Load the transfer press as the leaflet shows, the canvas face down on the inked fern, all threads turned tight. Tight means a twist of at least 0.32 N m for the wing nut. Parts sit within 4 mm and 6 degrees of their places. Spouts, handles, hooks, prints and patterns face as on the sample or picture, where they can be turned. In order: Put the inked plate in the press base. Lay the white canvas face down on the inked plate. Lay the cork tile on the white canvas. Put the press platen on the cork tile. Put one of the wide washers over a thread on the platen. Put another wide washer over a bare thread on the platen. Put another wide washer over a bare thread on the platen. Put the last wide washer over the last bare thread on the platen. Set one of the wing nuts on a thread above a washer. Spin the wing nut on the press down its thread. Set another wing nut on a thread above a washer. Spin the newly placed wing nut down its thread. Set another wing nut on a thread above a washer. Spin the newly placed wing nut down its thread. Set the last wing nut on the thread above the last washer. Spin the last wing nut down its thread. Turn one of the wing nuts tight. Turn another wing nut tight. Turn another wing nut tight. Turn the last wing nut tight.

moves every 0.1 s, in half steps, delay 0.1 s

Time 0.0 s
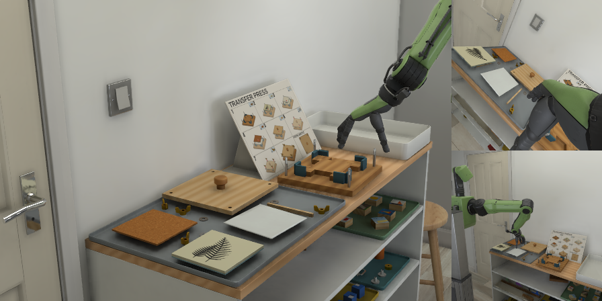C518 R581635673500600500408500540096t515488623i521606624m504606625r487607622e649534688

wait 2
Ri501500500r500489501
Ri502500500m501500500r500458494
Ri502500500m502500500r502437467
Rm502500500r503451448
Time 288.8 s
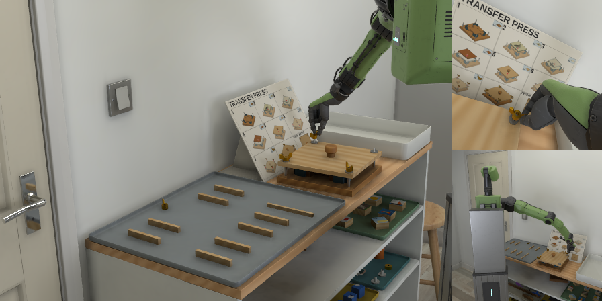C518 R568661795491599488431503572000t515540624i517555625m507544566r490541560e610564735

R502502499
hold
R500500500
hold
R499502498500506500500
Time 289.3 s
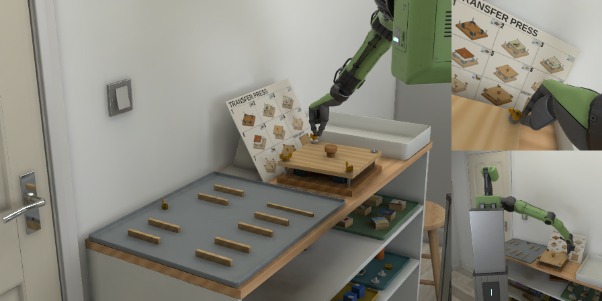C518 R568661795491599488431503573000t515540624i517555625m507544566r490541560e610564735

R499506498500510500500
R499504498500510500500
hold
R500500500
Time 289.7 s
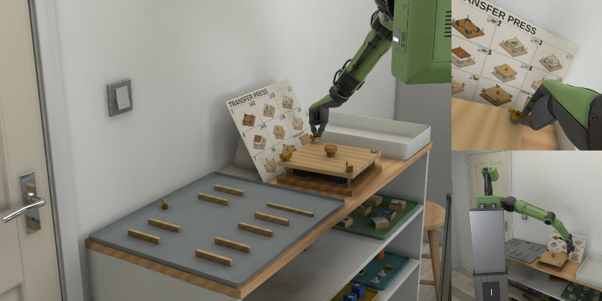C518 R568662794490599488436503577000t515540624i517555625m507544566r490541560e611564735

hold
R502502499
R502502499500502500500
R500500500500504500500
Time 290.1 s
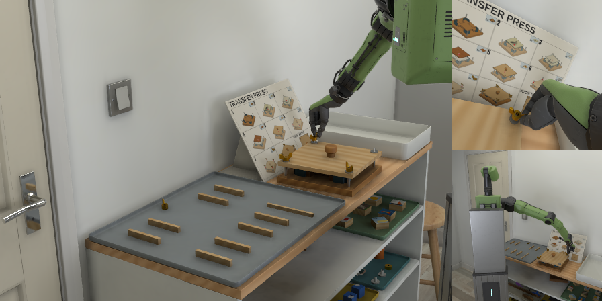C518 R568663794490599488436503577000t515540624i517555625m507544566r490541560e611564735

R498500501500506500500
hold
R499502498
R501504497500504500500
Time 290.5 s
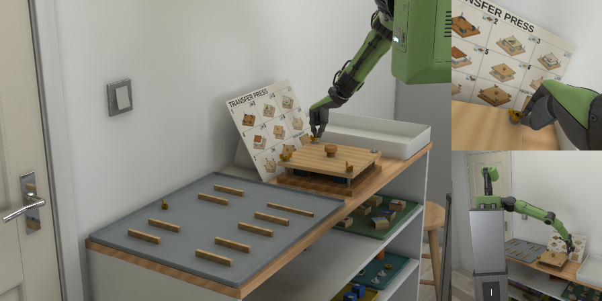C518 R568663794490599489438502579000t515540624i517555625m507544566r490541560e611564735

R501506497500508500500
R501504497500508500500
hold
hold
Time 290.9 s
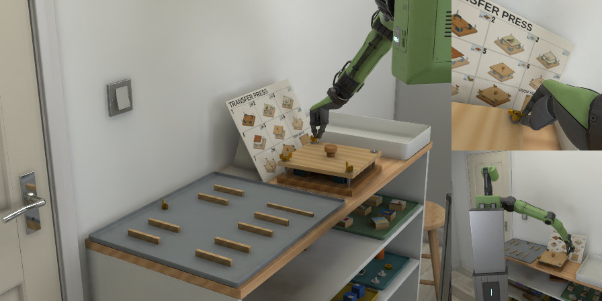C518 R568663794489599490442502581000t515540624i517555625m507544566r490541560e611564735

R501504497t502504499i500496499
Rt501501500i500499500
R501504496499498498500t500499500i500501500
R501504496499494498500t500498500i500502500
R503504497499492498500t500496500i500503500
